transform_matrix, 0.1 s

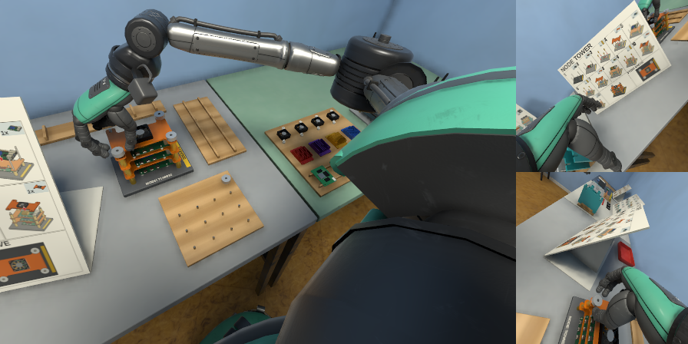R 508 -126 126, 1 1 -100, 47 88 1, 27, tips 14 26 124, 24 67 125, 6 68 125, -10 41 60, -22 40 54. L 383 371 213, 0 0 -100, -88 48 0, 96, tips 15 12 123, 21 -106 124, 4 -106 125, -13 -107 122, -28 -104 102. Base. Head -46 46. Camera 112 -58 483, 38 -50 -78, -71 -70 9
right matrix: -0.881 0.472 0.011 0.508 0.472 0.881 0.005 -0.126 -0.007 0.010 -1.000 0.126; gripper: 0.027; thumb: 0.014 0.026 0.124; index: 0.024 0.067 0.125; middle: 0.006 0.068 0.125; ring: -0.010 0.041 0.060; little: -0.022 0.040 0.054
left matrix: -0.475 -0.880 -0.003 0.383 -0.880 0.475 0.001 0.371 0.000 0.003 -1.000 0.213; gripper: 0.096; thumb: 0.015 0.012 0.123; index: 0.021 -0.106 0.124; middle: 0.004 -0.106 0.125; ring: -0.013 -0.107 0.122; little: -0.028 -0.104 0.102
base: 0.000 0.000 0.000
head: -0.799 0.804

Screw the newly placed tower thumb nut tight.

right matrix: -0.997 0.073 0.004 0.507 0.073 0.997 0.017 -0.126 -0.002 0.017 -1.000 0.123; gripper: 0.026; index: 0.024 0.068 0.125; middle: 0.007 0.068 0.125; ring: -0.010 0.042 0.064; little: -0.021 0.040 0.059
left matrix: -0.476 -0.880 -0.003 0.383 -0.880 0.476 0.001 0.372 0.001 0.003 -1.000 0.213
